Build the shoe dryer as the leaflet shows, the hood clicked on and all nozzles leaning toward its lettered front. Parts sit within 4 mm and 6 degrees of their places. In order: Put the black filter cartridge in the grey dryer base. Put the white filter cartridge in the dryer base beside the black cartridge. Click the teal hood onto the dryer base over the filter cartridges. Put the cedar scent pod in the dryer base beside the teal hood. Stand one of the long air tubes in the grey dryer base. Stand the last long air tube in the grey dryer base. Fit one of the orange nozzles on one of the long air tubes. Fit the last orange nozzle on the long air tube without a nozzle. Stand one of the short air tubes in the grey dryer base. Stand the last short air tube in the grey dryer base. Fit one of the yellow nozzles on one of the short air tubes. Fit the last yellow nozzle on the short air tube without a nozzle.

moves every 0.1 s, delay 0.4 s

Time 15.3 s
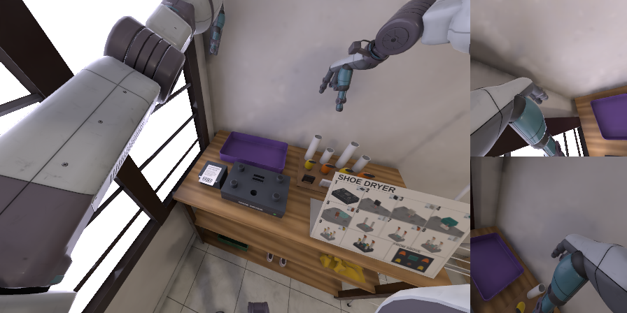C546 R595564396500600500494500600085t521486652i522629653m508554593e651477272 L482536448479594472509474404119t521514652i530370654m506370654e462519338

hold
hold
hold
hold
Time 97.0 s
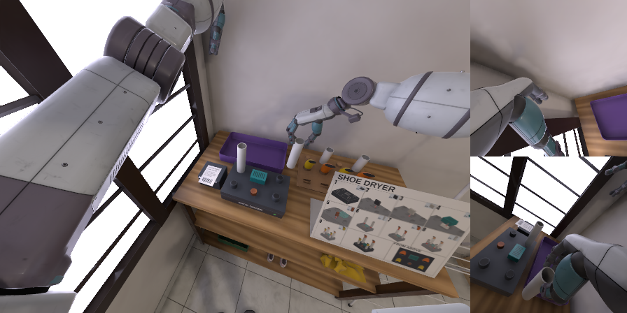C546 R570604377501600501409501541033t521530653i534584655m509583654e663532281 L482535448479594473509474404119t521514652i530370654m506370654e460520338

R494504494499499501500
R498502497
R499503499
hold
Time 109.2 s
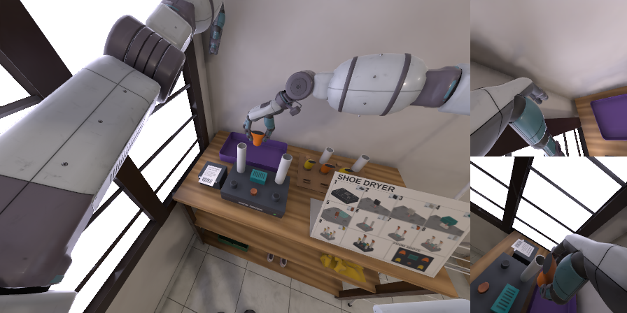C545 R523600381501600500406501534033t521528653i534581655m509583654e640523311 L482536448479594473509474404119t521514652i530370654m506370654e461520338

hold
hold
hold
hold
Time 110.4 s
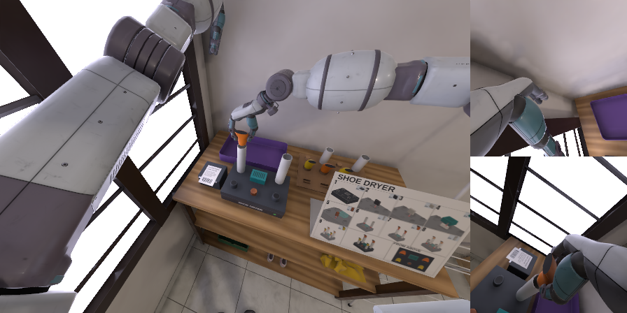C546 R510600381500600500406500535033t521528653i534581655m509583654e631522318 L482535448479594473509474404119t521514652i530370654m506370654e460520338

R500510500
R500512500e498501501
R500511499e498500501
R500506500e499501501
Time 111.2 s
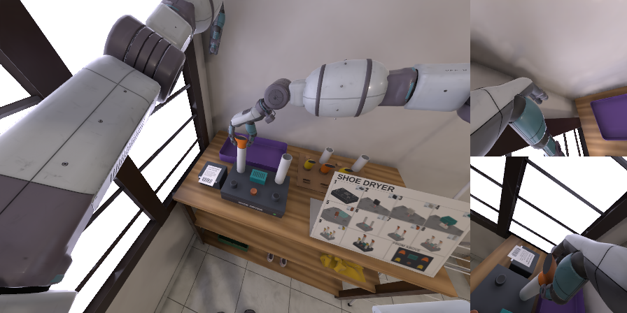C546 R510608380500600498407501537033t521528653i534581655m509583654e630524319 L482535448479594473509474404119t521514652i530370654m506370654e461519338

Rt500505499i500497499m500498499
Rt500499500i500501500m500501500
hold
Rt500499500i500501500m500501500
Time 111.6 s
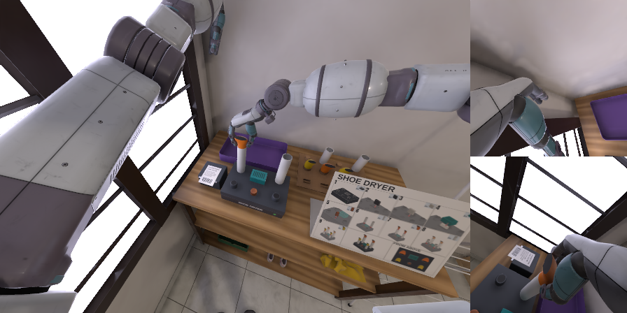C546 R510607380500600498407501537033t521528653i534581655m509583654e631524319 L482536448479594473509474404119t521514652i530370654m506370654e460520338

Rm500501500
Rt500497500i500503500m500503500
Rt501493500i499509500m500508500
Rt501491500i499514499m500510500
R500497500t501491500i500513499m500511500
R500487500t500495500i500508500
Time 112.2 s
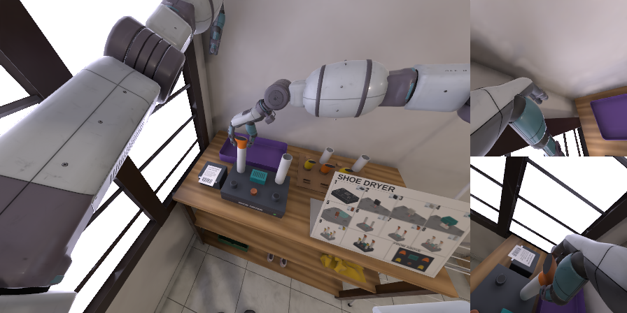C546 R510607380500600498407501537038t521526653i534583655m509585654e631524319 L482536448479594473509474404119t521514652i530370654m506370654e460520338

R500476500t500499500i500503500
R500470500t500501500
R501469500e502485496
R506472501t500501500
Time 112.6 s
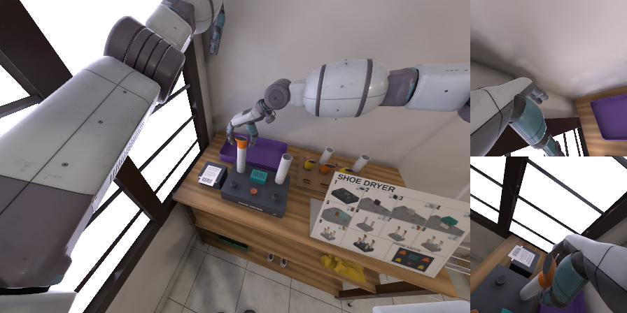C546 R510606380500600498407501537060t521516653i534597654m509597654e631524319 L482536448479594473509474404119t521514652i530370654m506370654e460520338

R515478503
R530492506
R543506507e524511480
R549515506500500500500e525513478
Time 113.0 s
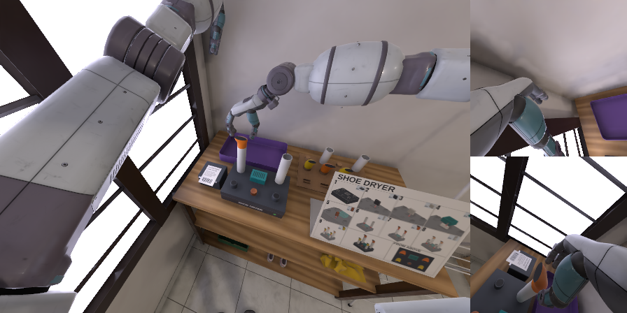C545 R510593380500600498407501537062t521517653i533599654m509599654e632519318 L482535448479594473509474404119t521514652i530370654m506370654e460520338

R550516505e525513477
R549518504500499500500e523515477
R547520503e521515478
R547518504e519512478
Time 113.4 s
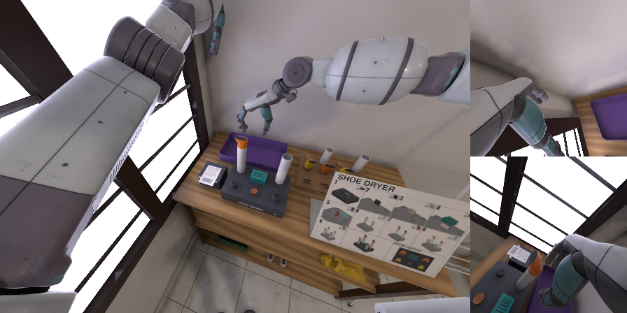C546 R525592382500600498407501537062t521517653i533599654m509599654e639520311 L482536448479594473509474404119t521514652i530370654m506370654e460520338

R548521502500499499500e517513480
R548519503e516512480
R547519503e514512481
R547520503e512511482
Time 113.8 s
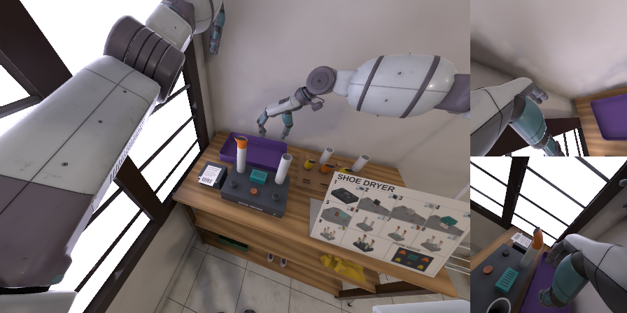C546 R545599385500600499407500536062t521517653i533599654m509599654e649526301 L482535448479594473509474404119t521514652i530370654m506370654e460519338

R547520502500499499500e511510483
R547520502e510509484
R547521503e509509485
R547520504501499500500e507509488
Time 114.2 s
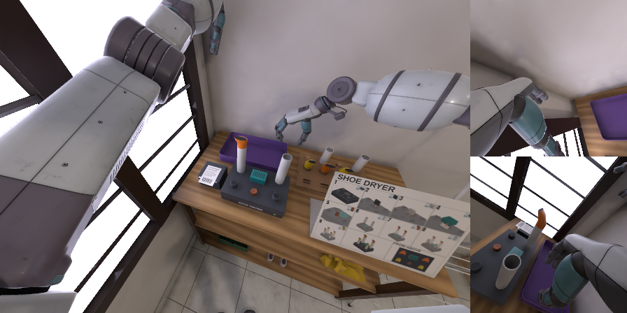C546 R566608386500600499406500535062t521517653i533599654m509599654e657532292 L482536448479594473509474404119t521514652i530370654m506370654e460520338

R546521503e506508489
R546522502e505508491
R546522502e504508492
R546522502500499499500e502508495
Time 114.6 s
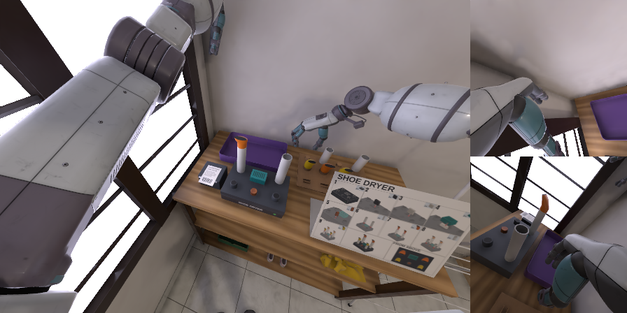C546 R587617387500600499406500534062t521517653i533599654m509599654e661537285 L482536448479594473509474404119t521514652i530370654m506370654e460520338

R545522503e501508497
R542523502e500508500
R537523502
R526518502
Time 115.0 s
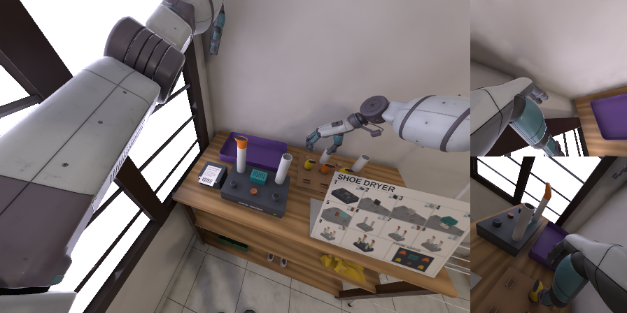C546 R607627388500600500406500533062t521517653i533599654m509599654e663540281 L482536448479594473509474404119t521514652i530370654m506370654e460520338

R514514501
R506509500
hold
hold
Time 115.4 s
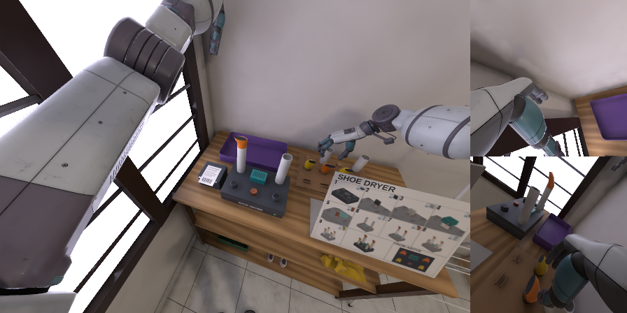C546 R625636389500600500405500532062t521517653i533599654m509599654e663544280 L482535448479594473509474404119t521514652i530370654m506370654e460520338

hold
hold
R500511500
R500522500500501500500
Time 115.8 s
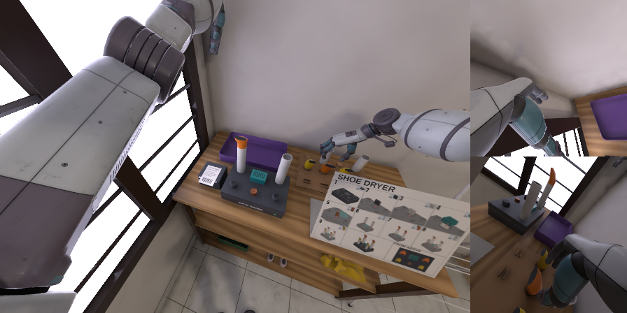C546 R627639389500600500405500532062t521517653i533599654m509599654e663546281 L482535448479594473509474404119t521514652i530370654m506370654e460520338

R500527500
R500525501e495507507
R500525501
R500524500
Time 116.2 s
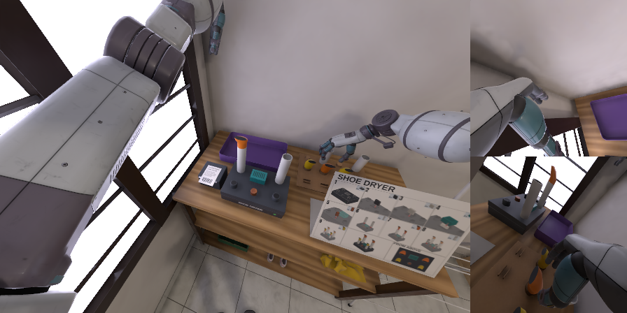C545 R627642389500600500405500533062t521517653i533599654m509599654e663546281 L482535448479594473509474404119t521514652i530370654m506370654e460520339

R500523499
R500518500
R501510500
R500504500
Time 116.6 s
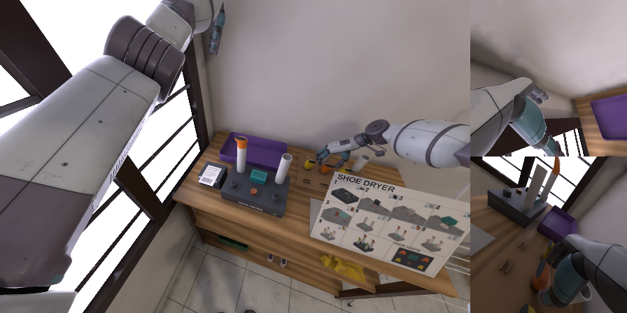C546 R627654390500600499406500533062t521517653i533599654m509599654e661551284 L482535448479594473509474404119t521514652i530370654m506370654e460519338

hold
hold
Rt500502500i500498500m500499500
R500501500t500505500i500495500m500495500
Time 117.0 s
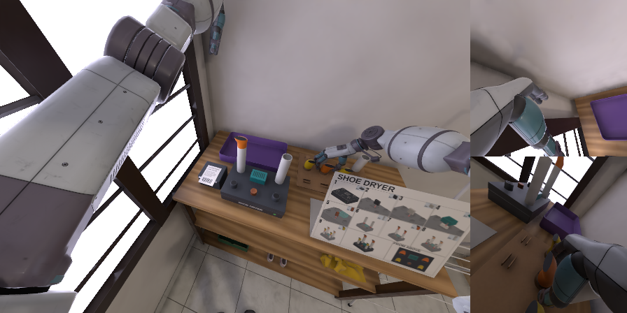C546 R627660390500600500406500533062t521517653i533599654m509599654e659555286 L482536448479594473509474404119t521514652i530370654m506370654e460520338

hold
Rt500504500i500495500m500495500
Rt500504500i500496500m500495500
Ri500496500m500495500
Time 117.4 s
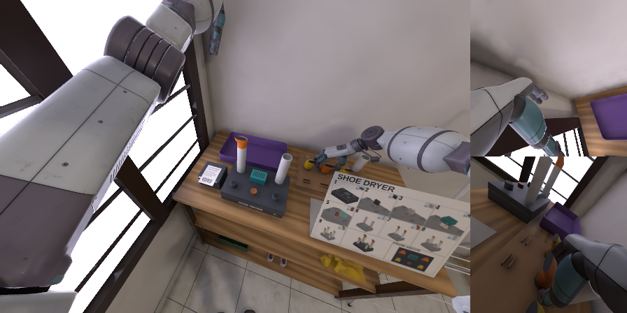C545 R627660390500600500406500533060t521518653i533598654m509598654e659555286 L482536448479594473509474404119t521514652i530370654m506370654e460520338

Rt500503500i500496500m500495500
Rt500503500i500496500m500495500
Rt500504500i500496500m500496500
Rt500504500i500496500m500496500
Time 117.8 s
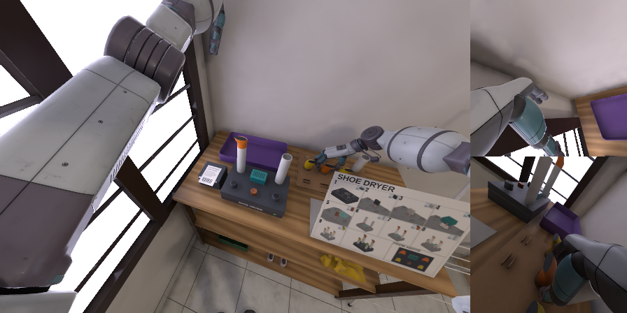C546 R627661390500600500406500533048t522523653i533592654m509592654e659555286 L482536448479594473509474404119t521514652i530370654m506370654e460520338

Rt500504500i500496500m500496500
R500499500t500499500i500496500m501500500
R500491500i500496500m500501500
R500482500t500507499i500498500m500497499
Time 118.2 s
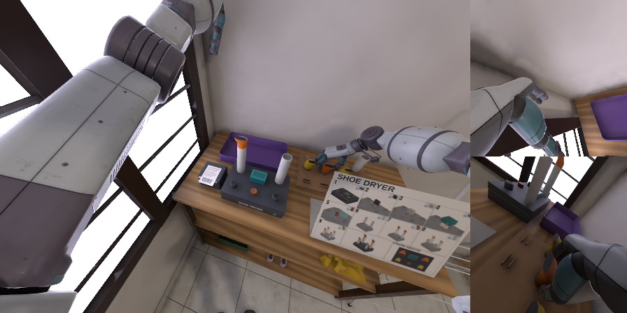C546 R627661390500600500406500533039t522527653i533587654m509586654e659555286 L482536448479594473509474404119t521514652i530370654m506370654e460520338

R499473498t501515497i500497499m499493498e507485492
R496467496t501513498m500495499e508482490
R490462491t501512498i499496499m500494499e510482484
R484457487t501512498i499495499m500494498e512482479
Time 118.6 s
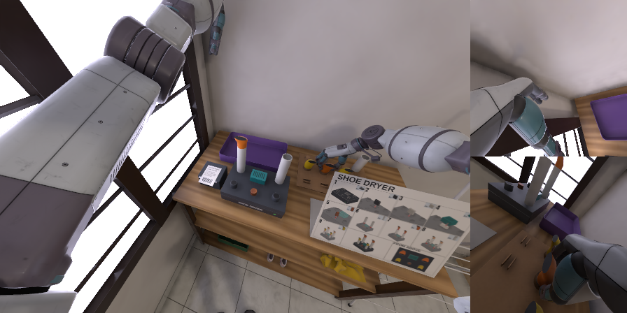C546 R627658390500600500406500533038t522526653i534583655m509585654e659554286 L482536448479594473509474404119t521514652i530370654m506370654e460520338

R476458485t501513497i499493498m500492497e511483480
R470463484t501515497i499492498m500491497e509486483
R465465486t501517496i499491498m499490497e507488485
R461467487t501519496e504490490
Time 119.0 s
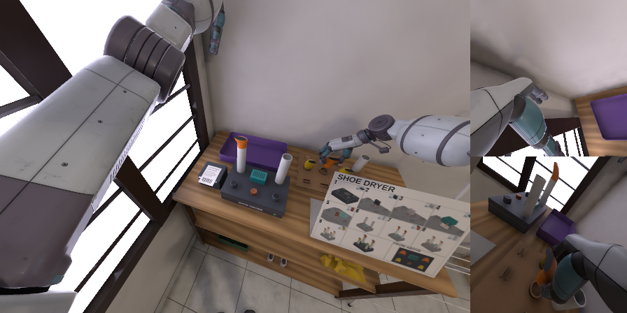C546 R624643387501600500406501533034t522530653i534584655m509585655e663547281 L481535448479594473509474404119t521514652i530370654m506370654e460520338

R459469488e502491495
R459471487499501501500
R459473486i499491498m500490497
R458472487500500501500
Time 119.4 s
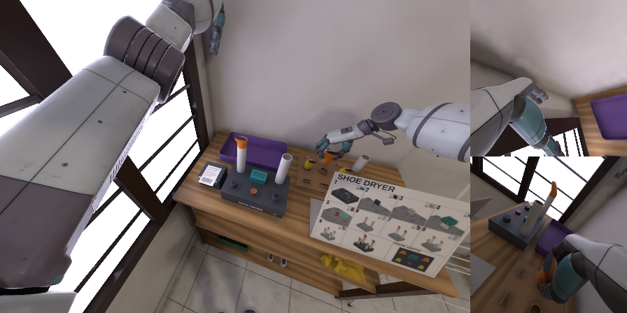C546 R611626380501600500406501534034t522529653i534583654m509584654e667541273 L481535448479594473509474404119t521514652i530370654m506370654e460520338

R457473487
R457474487e497491507
R456476487e496489509
R455478487
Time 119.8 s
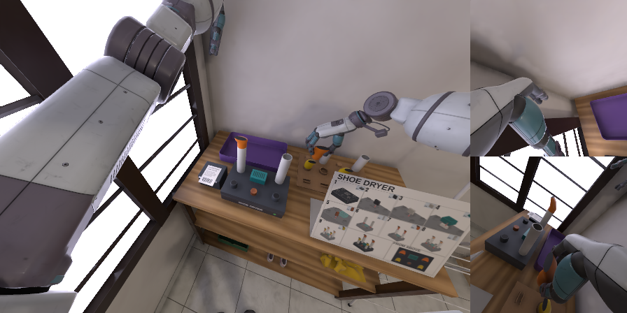C546 R593614374501600500406501534033t522530653i534584655m509584655e668537271 L482536448479594473509474404119t521514652i530370654m506370654e461520338

R456483487
R460489488
R471496492500501501500
R482502495
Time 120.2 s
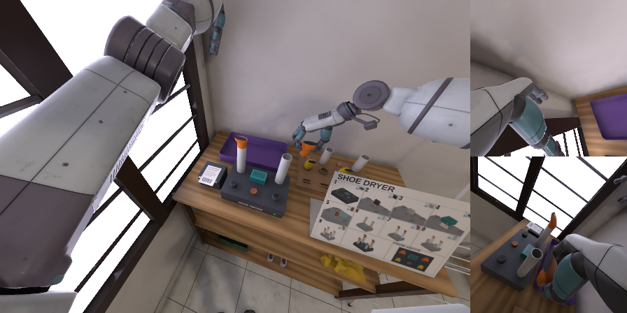C546 R574603368501600500406501534033t522530653i534583655m509584655e667534273 L482536448479594473509474404119t521514652i530370654m506370654e460520339

R491504497e498497504
R497502498
R499500500
hold
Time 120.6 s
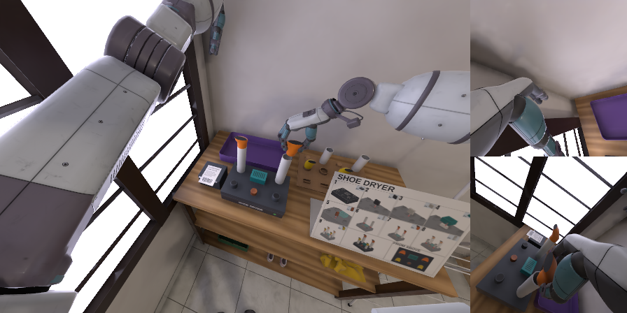C546 R559599364501600500406501535033t522530653i534583655m509584655e665532279 L482536448479594473509474404119t521514652i530370654m506370654e461520338

hold
hold
hold
R500500500
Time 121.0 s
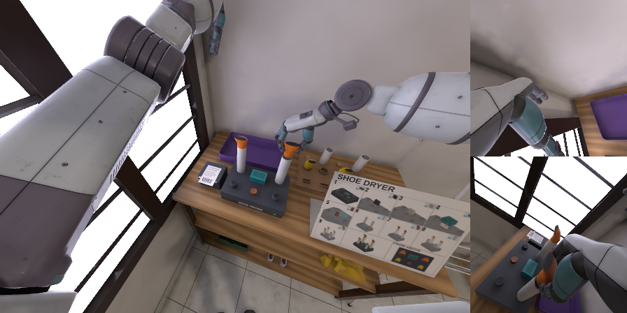C546 R557600363500600500406500535033t522530653i534583655m509584655e664531280 L482536448479594473509474404119t521514652i530370654m506370654e460520338

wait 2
R500504500
R501507500501500499500
R501508500
R501507500
R500508500
R500509500
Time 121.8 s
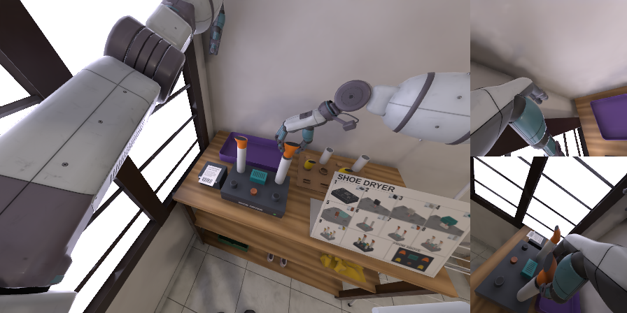C545 R557600363500600500406500535033t522530653i534583655m509584655e664531280 L482536448479594473509474404119t521514652i530370654m506370654e460520338

R500510500
R500510500
R500507500
hold
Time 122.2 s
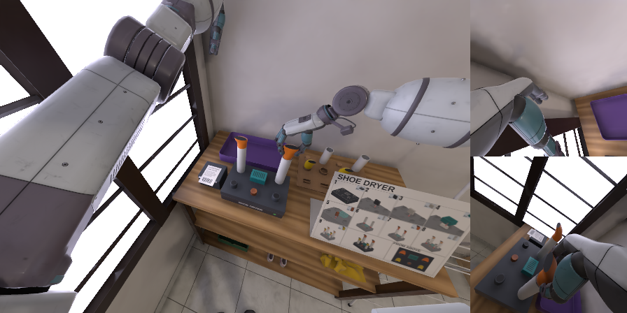C546 R557604363501600501406501535033t522530653i534583655m509584655e664532280 L482536448479594473509474404119t521514652i530370654m506370654e460520338

hold
hold
R501501500t501514497i499493498m500492497
R501500500t500505499i500498499m500497499
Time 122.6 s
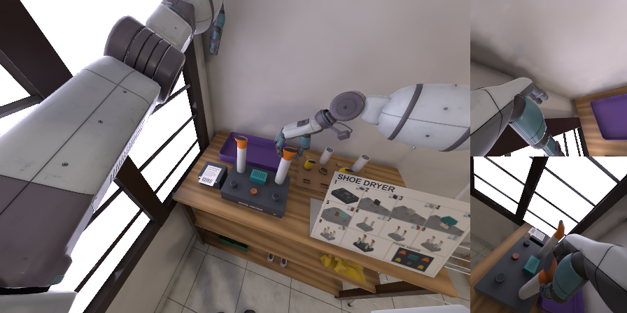C546 R557607363501600501406500535033t522530653i534583655m509584655e664534281 L482536448479594473509474404119t521514652i530370654m506370654e460520338

Rt500499500i500501500m500501500
hold
Ri500501500m500501500
Rt500499500i500501500m500501500
Rt500497500i500503500m500503500
R500498500t500493500i500508500m500508500
R500488500t500491500i500510500m500511500
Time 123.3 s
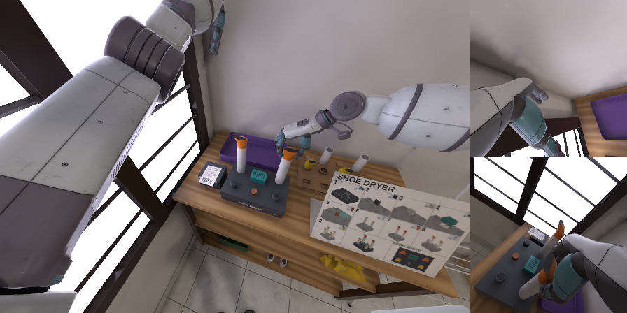C546 R557607363501600501406500535037t522528653i534585655m509585655e664534280 L482536448479594473509474404119t521514652i530370654m506370654e460520338

R499475500t500491500i500510500m500510500
R499469500t500495500e500489499
R501469500e500488498
R507473502
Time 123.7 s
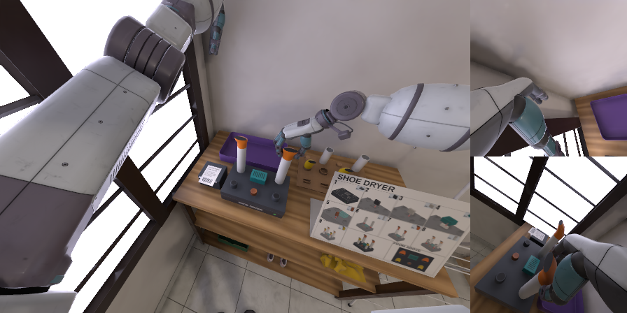C546 R557607363501600501406501535047t522523653i534590655m509591655e664534280 L482536448479594473509474404119t521514652i530370654m506370654e460520338

R517480505
R531497508499501500500
R543509512499503500500
R549515514500504500500
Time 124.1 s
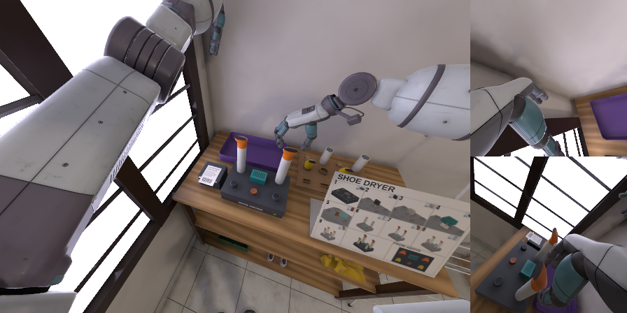C545 R558594363501600501406501535061t522517653i534598655m509599655e664530279 L481536448479594473509474404119t521514652i530370654m506370654e461520339

R549516513500504500500e508505482
R548517512500503500500e506504485
R547517512500503500500e505505487
R547517512500504499500
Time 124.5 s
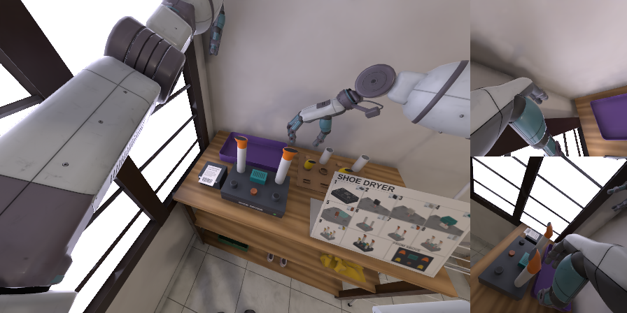C546 R572593368501600500407501538061t522517653i534598655m509599655e667531274 L482536448479594473509474404119t521514652i530370654m506370654e461520338

R548519512500504499500
R548518512500503499500
R548518512500503499500
R547518512500503500500
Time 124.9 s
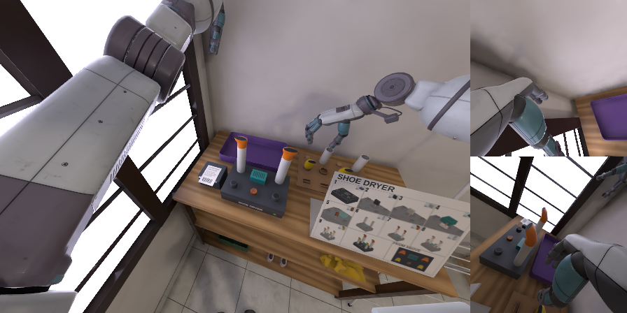C546 R593600373500600500409500542061t522517653i534598655m509599655e670534267 L482535448479594473509474404119t521514652i530370654m506370654e460520339

R547518512500503500500e500502500
R547519512500503499500e499501503
R547519512501503499500e498503506
R547519512500503499500e497504507
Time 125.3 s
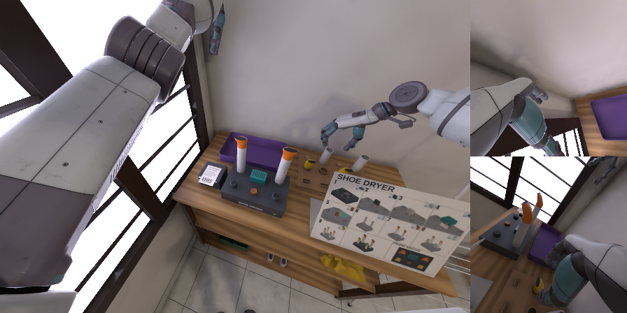C546 R614608379500600500412500547061t522517653i534598655m509599655e671537264 L482536448479594473509474404119t521514652i530370654m506370654e460520338

R547519512500503499500e496504510
R547521511500503499500
R547519512500504499500
R546519513500504499500
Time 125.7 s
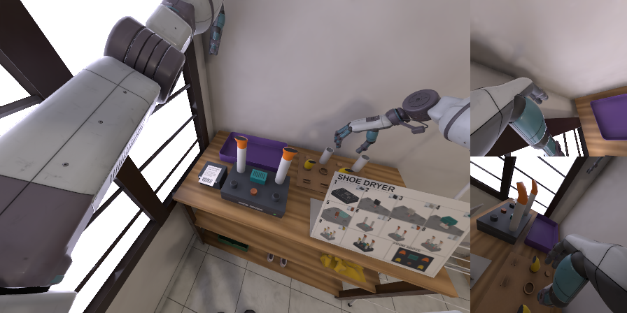C546 R635617384500600500414500550061t522517653i534598655m509599655e670538265 L481536448479594473509474404119t521514652i530370654m506370654e460520339

R545520512501504499500
R543521510500503499500e489509523
R539519510500502499500e487510526
R527516508e488511521
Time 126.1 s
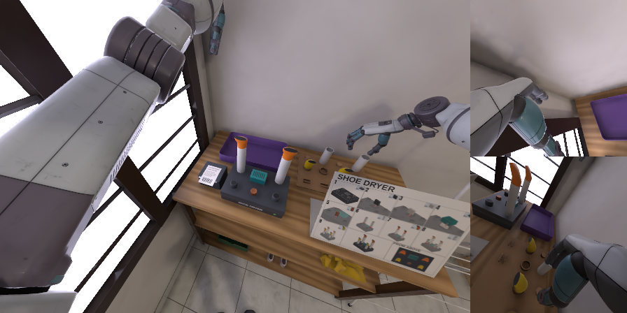C546 R655625389500600500416500555061t522517653i534598655m509599655e668541271 L482535448479594473509474404119t521514652i530370654m506370654e460520338

R516514505
R507508502
hold
hold
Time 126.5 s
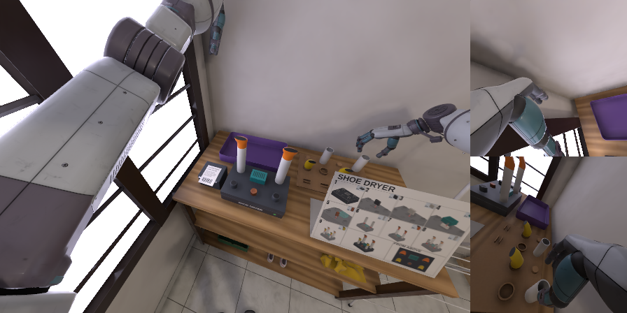C545 R673633394499600500419500558061t522517653i534598655m509599655e663545281 L482536448479594473509474404119t521514652i530370654m506370654e460520338

hold
hold
R500501501
hold
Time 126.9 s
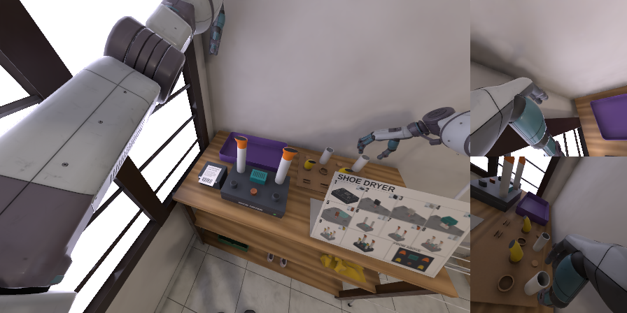C546 R676637395500600500419500558061t522517653i534598655m509599655e660549285 L482536448479594473509474404119t521514652i530370654m506370654e460520338

R500501500t500501500
R499508501
R498516501
R498521501
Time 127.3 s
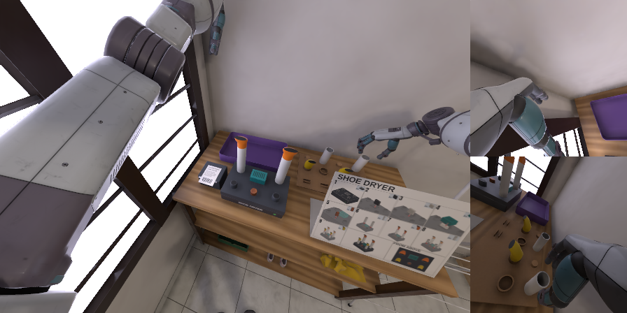C546 R676637395500600500419500558061t522517653i534598655m509599655e660548285 L482536448479594473509474404119t521514652i530370654m506370654e460520338

R501520501
R501518501
R500514500
R500508499
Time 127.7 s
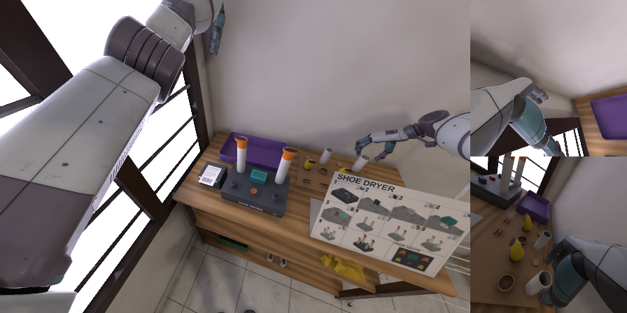C545 R675641395500600500418500558060t522518653i534598655m509599655e659550287 L482536448479594473509474404119t521514652i530370654m506370654e460520339

hold
hold
hold
Rt500502500i500498500m500498500
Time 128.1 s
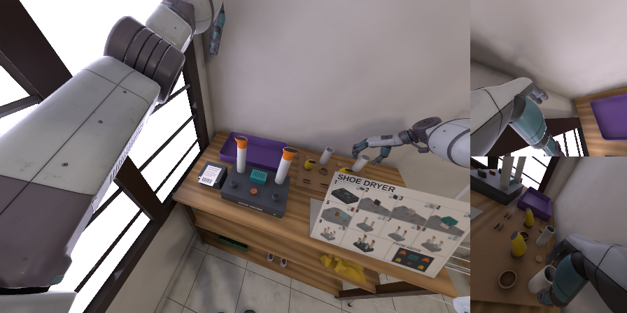C546 R676649395500600500419500558060t522518653i534598655m509599655e657555289 L482536448479594473509474404119t521514652i530370654m506370654e460520338

Rt500505500i500495500m500495500
Rm500495500
Rt500504500i500495500m500495500
Rt500504500i500495500m500494500
